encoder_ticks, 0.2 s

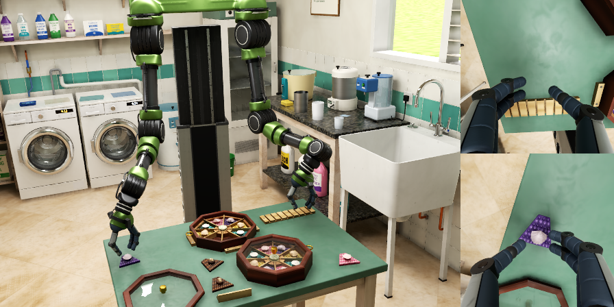R joints 14 7 71 -31 -49 -129, 522 -374 876, -1 0 -100, -64 77 1, 36, tips 0 -27 145, 12 26 147, -12 26 146. L joints 28 2 85 37 -104 68, 430 330 924, 0 -1 -100, 3 -100 1, 36, tips 0 27 146, 12 -26 147, -12 -26 146. Torso joints 834. Base. Camera 2063 -218 1747, -93 15 -33, 17 98 -4
2205,2126,2859,1698,1490,579,36,0,-27,145,12,26,147,-12,26,146,2362,2071,3015,2467,863,2817,36,0,27,146,12,-26,147,-12,-26,146,834,0,0,2048

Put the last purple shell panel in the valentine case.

2209,2127,2848,1700,1508,578,36,0,-27,145,12,27,147,-12,26,146,2362,2071,3016,2467,862,2817,36,0,26,146,12,-26,147,-12,-26,146,834,0,0,2048
